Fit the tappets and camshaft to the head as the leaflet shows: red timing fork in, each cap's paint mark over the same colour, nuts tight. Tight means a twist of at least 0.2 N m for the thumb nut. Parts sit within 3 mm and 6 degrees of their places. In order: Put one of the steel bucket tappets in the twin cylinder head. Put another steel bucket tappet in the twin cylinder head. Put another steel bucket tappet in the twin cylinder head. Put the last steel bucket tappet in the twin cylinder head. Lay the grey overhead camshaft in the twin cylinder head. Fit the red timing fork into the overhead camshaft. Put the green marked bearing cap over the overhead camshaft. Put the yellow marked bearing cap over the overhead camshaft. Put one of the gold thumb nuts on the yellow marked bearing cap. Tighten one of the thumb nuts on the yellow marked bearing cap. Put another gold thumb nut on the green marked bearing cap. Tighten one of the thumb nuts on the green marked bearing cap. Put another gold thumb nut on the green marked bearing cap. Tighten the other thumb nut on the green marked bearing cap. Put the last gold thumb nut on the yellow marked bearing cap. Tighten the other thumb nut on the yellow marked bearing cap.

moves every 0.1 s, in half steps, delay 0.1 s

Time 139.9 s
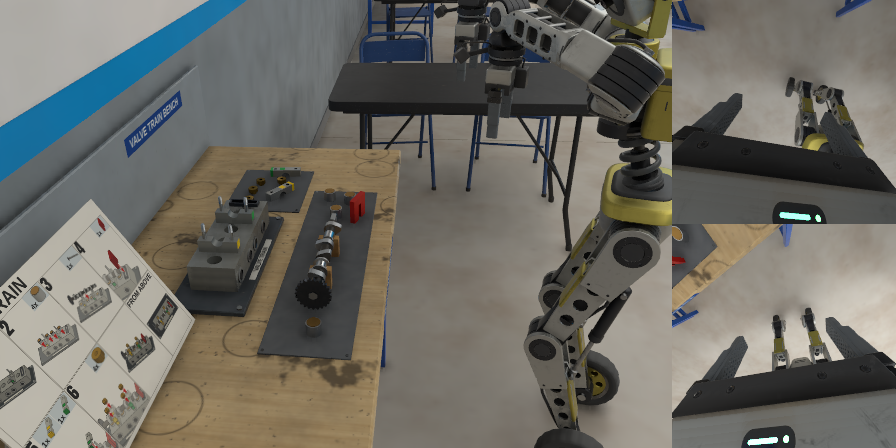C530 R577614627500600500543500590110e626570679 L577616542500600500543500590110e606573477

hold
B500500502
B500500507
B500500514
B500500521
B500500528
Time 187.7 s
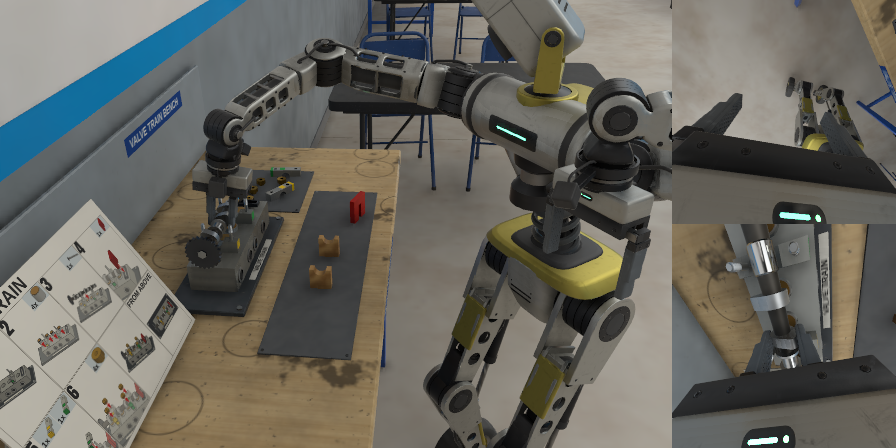C530 R433660526485599502598515487032e490590576 L575617413500600500454500589110e645573397

R502516499
R502512499
R502506499
R502496499
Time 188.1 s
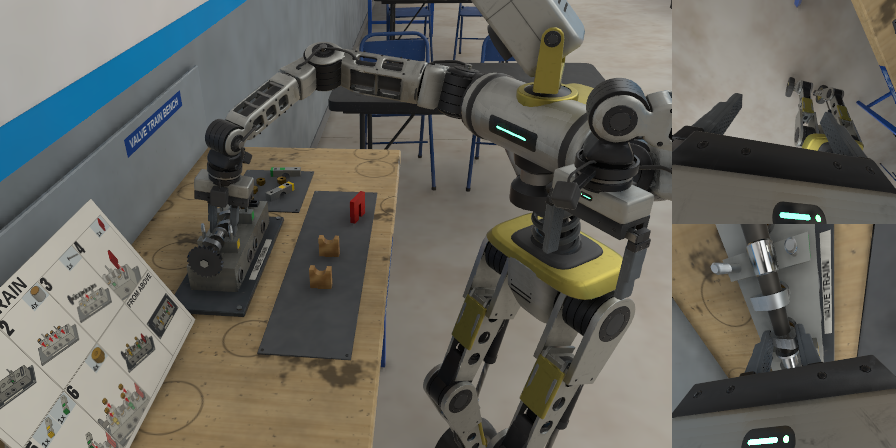C530 R433665526485599503598516487032e489592576 L575617413500600500454500589110e645573397

hold
hold
R502500499500500500514
hold
hold
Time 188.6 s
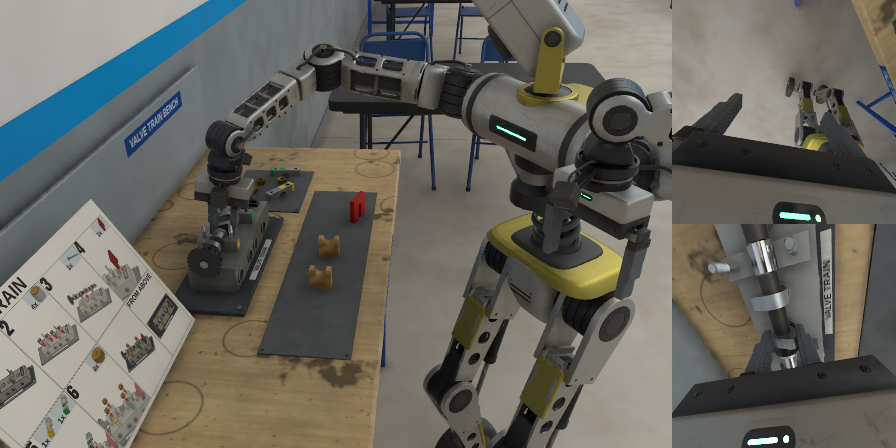C530 R432665526484599502598516487037e489592576 L575616413500600500454500589110e645573397

hold
R503496501
R505478502
R516464507500502500500
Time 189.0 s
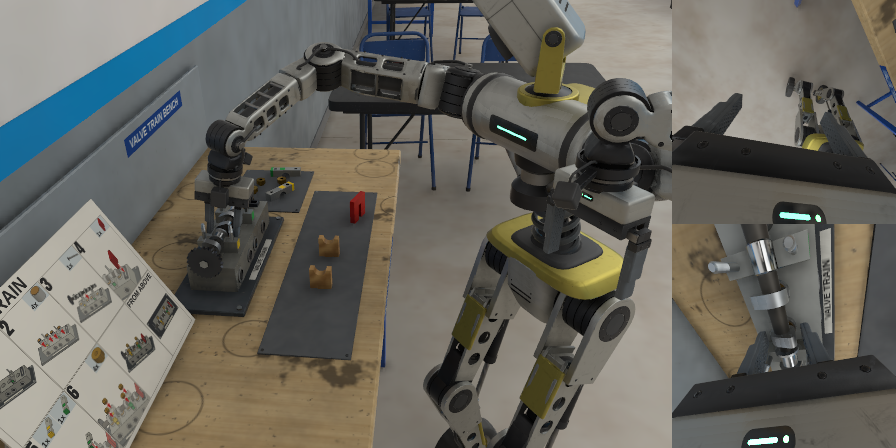C530 R433665526484599503598516487046e489592575 L576617413500600500454500589110e645573397

R533458517499504498500
R557468535499508496500
R580484554498510494500
R596498567497512493500e551500596
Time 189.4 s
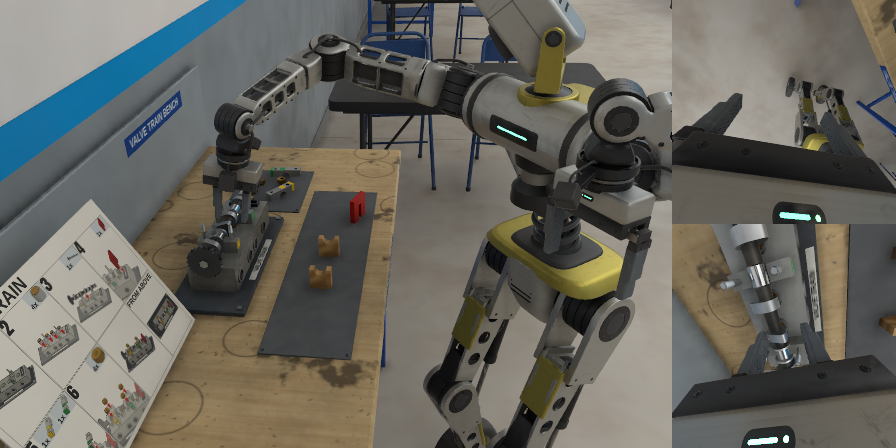C530 R440657530485599502598515484046e492588583 L576617413500600500454500589110e645573397

R602502571497514493500
R604504571499516492485
R602504571499514492500
R602502571499514492500
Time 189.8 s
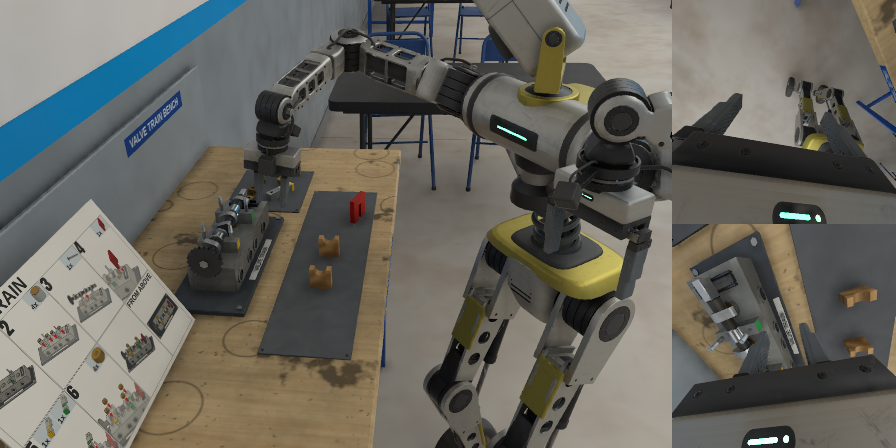C530 R460657544490599502596511475031e504591603 L576617413500600500454500589110e645573397

R602502571499514492500
R602502571499516492500
R602502571499516492500
R601502570499514492500e614580543
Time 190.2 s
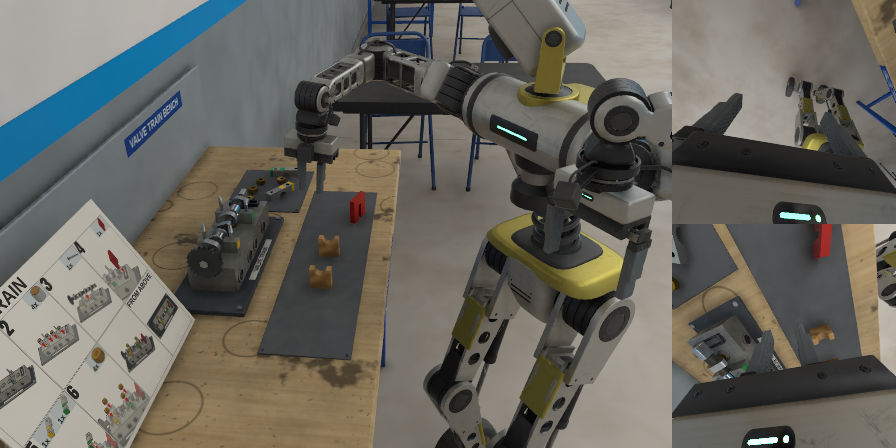C530 R481657559494600501593506465031e523603620 L576617413500600500454500589110e645573397

R598502568499512492500e620566532
R582510555500510494500e608534522
R559524541502508495500e583508514
R533534523503506497500
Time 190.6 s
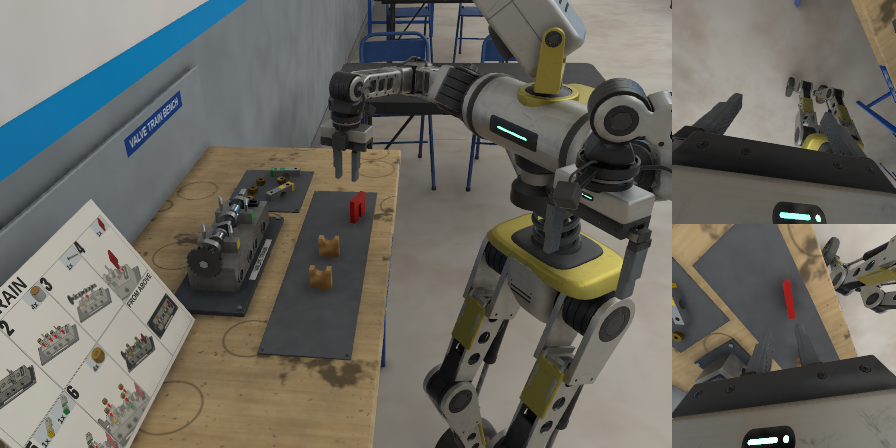C530 R501658573498600500590501456031e547616627 L576617413500600500454500589110e645573397

R513538512501502497500
R504532505
R500520500
R500510500
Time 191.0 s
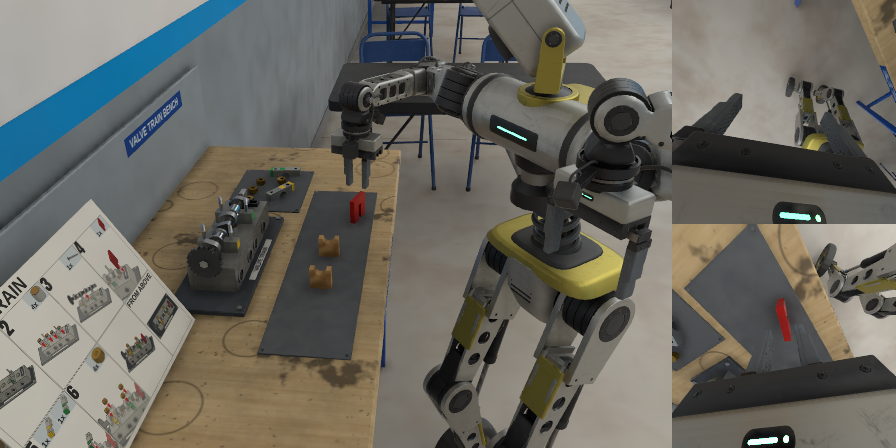C530 R506665576500600500589500454031e555616628 L576617413500600500454500589110e645573397

R500504500
hold
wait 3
R498502501
hold
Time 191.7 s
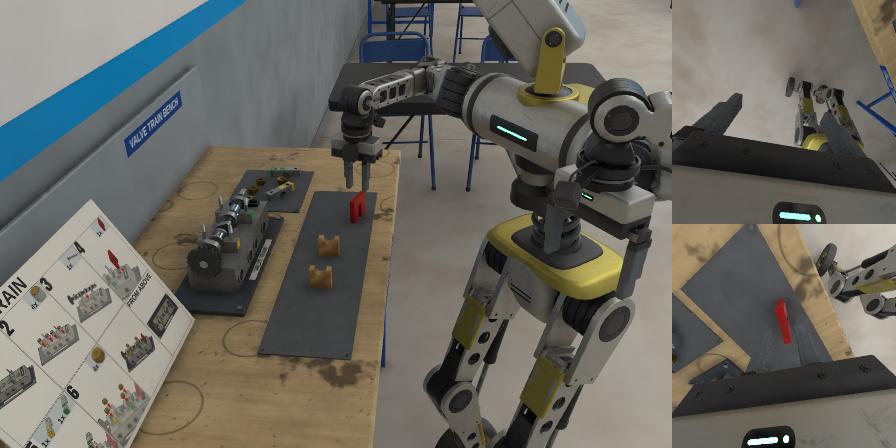C530 R506666576500600501589500454031e555616628 L576617413500600500454500589110e645573397

hold
hold
R499508498
R497518499
R498530501
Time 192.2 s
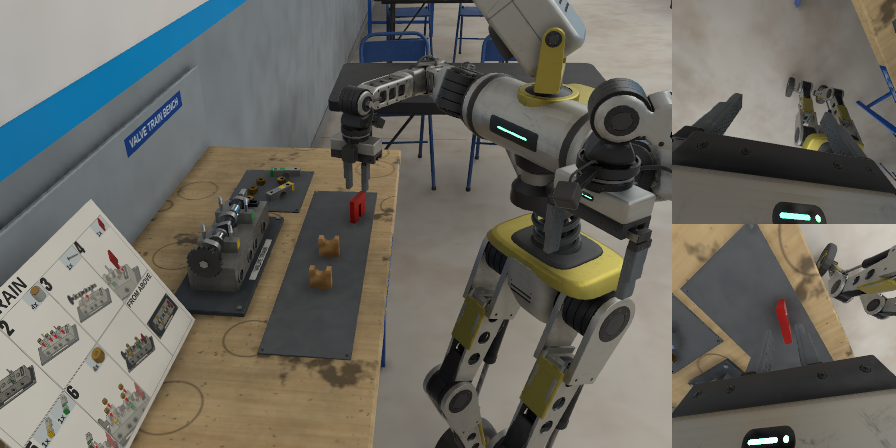C530 R505667576500600501589500454031e554616628 L576617413500600500454500589110e645573397

R500536500e502506499
R500532500e502508499
R500522500e503502501
R500512500e501498502
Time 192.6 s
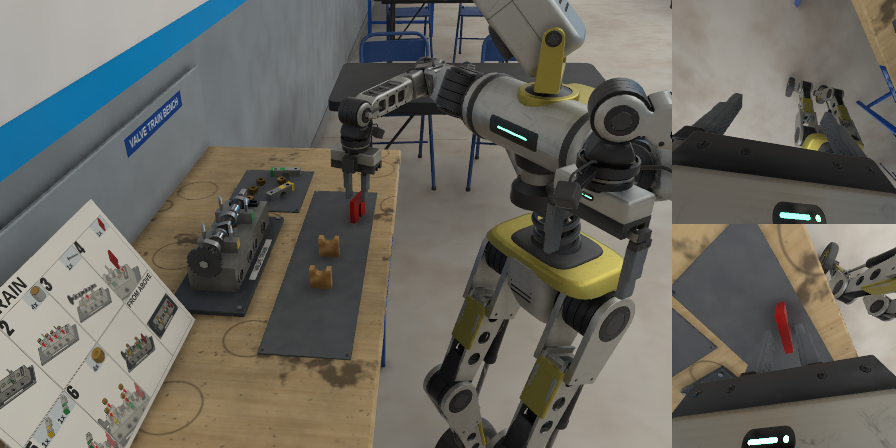C530 R505674576500600501589500454031e554616628 L576616413500600500454500589110e645573397

Re501498502
hold
R500500500497500499469
hold
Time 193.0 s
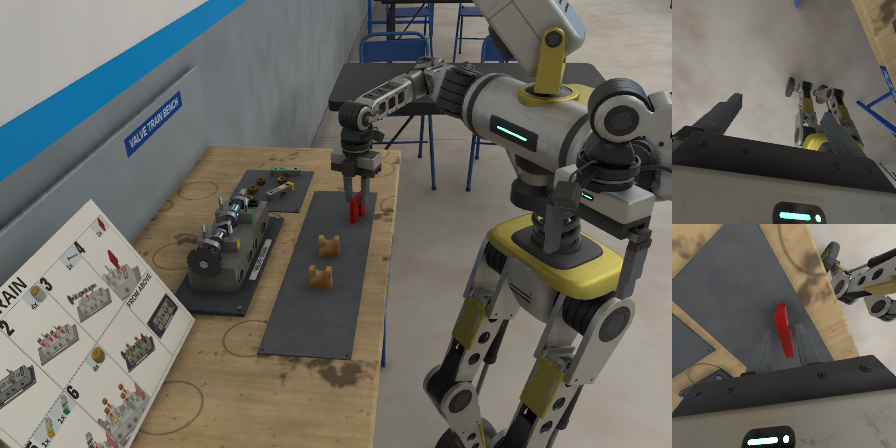C530 R505675576500600501589500454031e554616628 L576616413500600500454500589110e645573397

R500500500500502500500
hold
hold
hold
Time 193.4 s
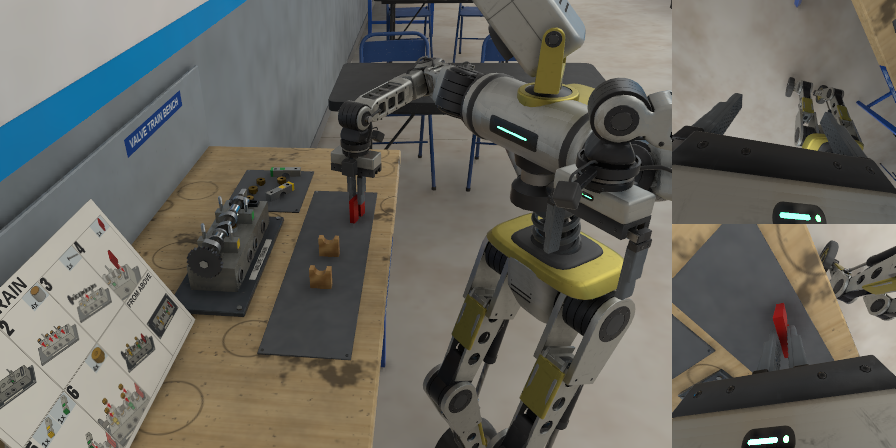C530 R505675576500600500588500453011e554616628 L576617413500600500454500589110e645573397

R487492499500506500500
R466482496500516500500
R436468491500532500500
R413456487500546500500
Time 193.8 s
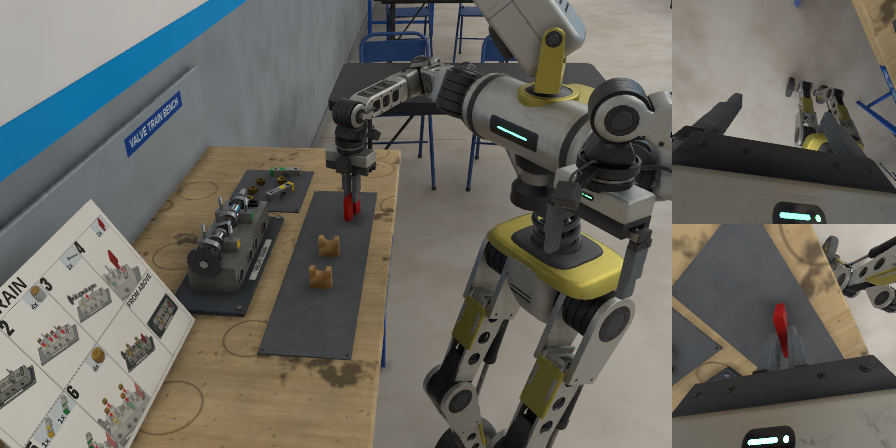C530 R500673575500600500584500446011e551615628 L576616413500600500454500589110e645573397

R397448485500554500500
R391444485501556502500
R388444484501558502500
R388444484501558502500
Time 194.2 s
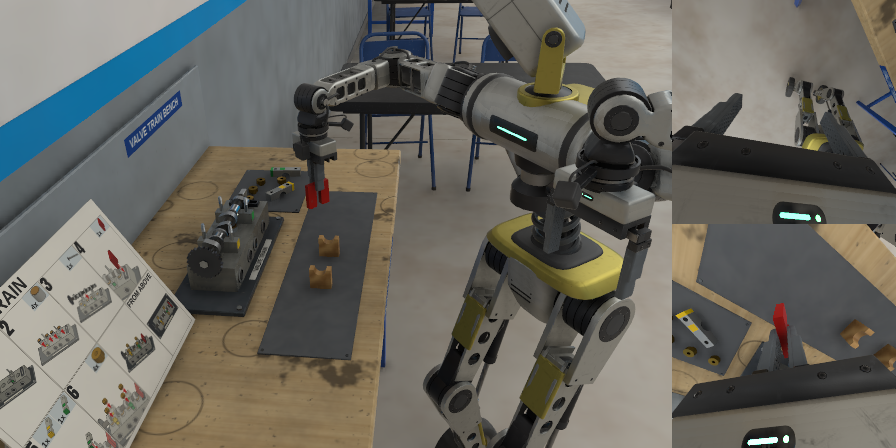C530 R479662572500600500557500418011e532608624 L576617413500600500454500589110e645573397

R388444484501558502500
R389444486501558502500e427446445
R391444485501558502500
R394446488501554502500
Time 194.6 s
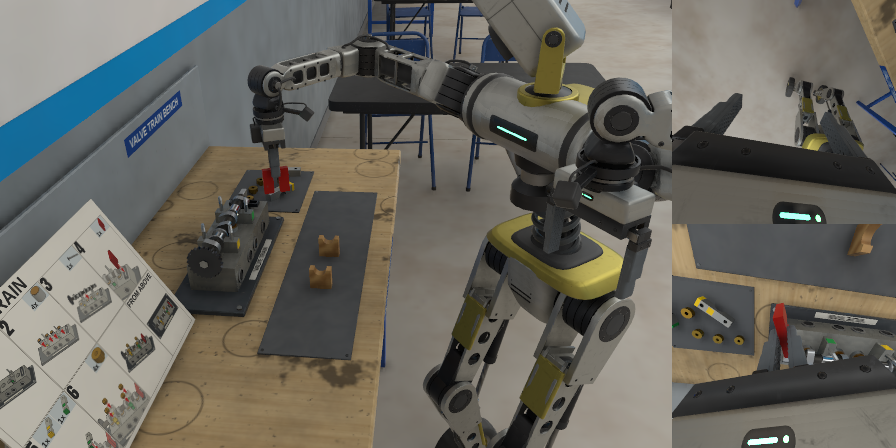C530 R455650569500600500517500401011e514598614 L576616413500600500454500589110e645573397

R416464488500544500500
R439482492501532502500
R469506497501516502500
R489522500501506502500
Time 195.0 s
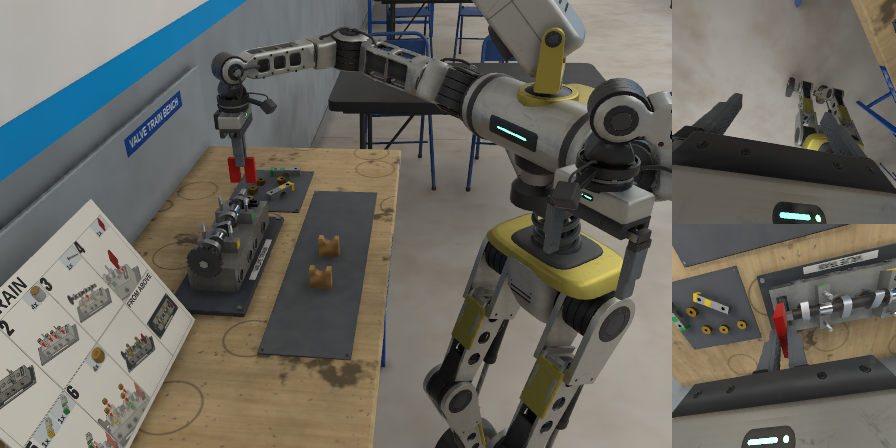C530 R439644566500600500488500401011e503590601 L576617413500600500454500589110e645573397

R499524503
R501514502
R500506500
R500502500
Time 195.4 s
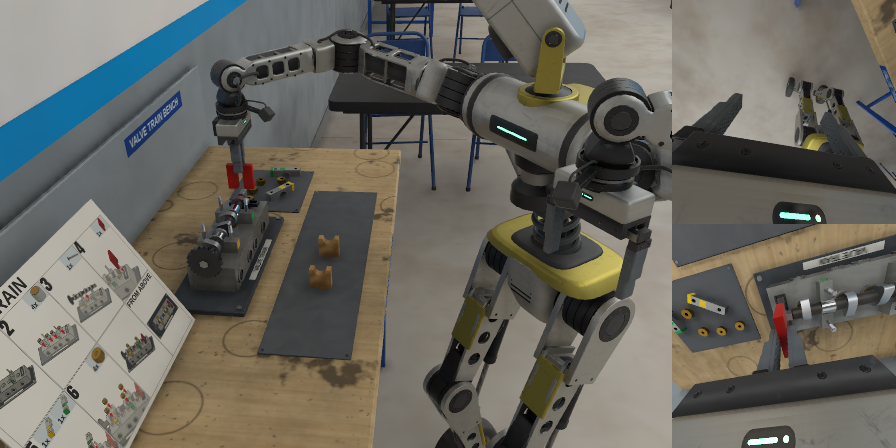C530 R438648567500600500487500401011e502591600 L576616413500600500454500589110e645573397

hold
hold
R500508500499500498500
R503516501
R502526499
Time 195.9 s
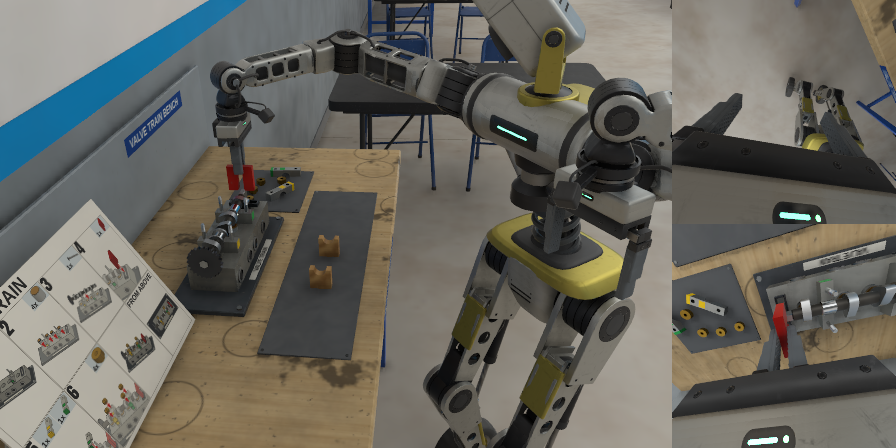C530 R438649567500600500487500401011e502591600 L576617413500600500454500589110e645573397

R500532500
R500536500
R500534500
R501526502
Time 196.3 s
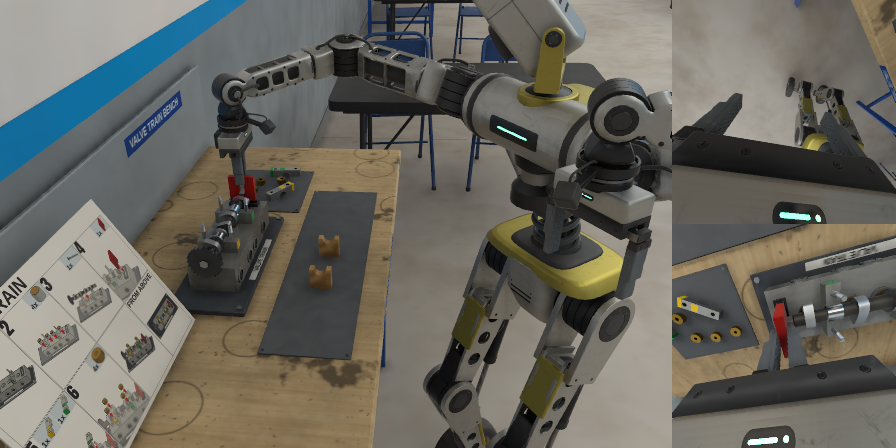C530 R438656566501600500487500401011e501593600 L576617413500600500454500589110e645573397

R501518502
R500508500
hold
hold
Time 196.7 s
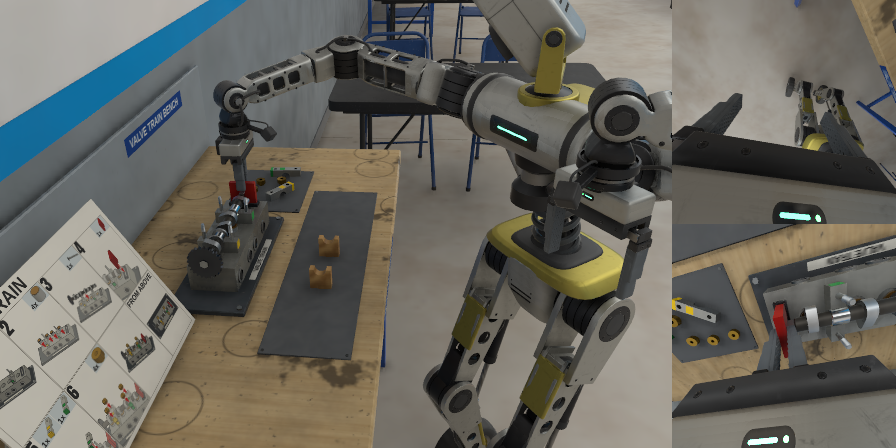C530 R438659567500600500487500401011e501594600 L576616413500600500454500589110e645573397

R500502500499500498515
hold
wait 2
R500498500
R500482500
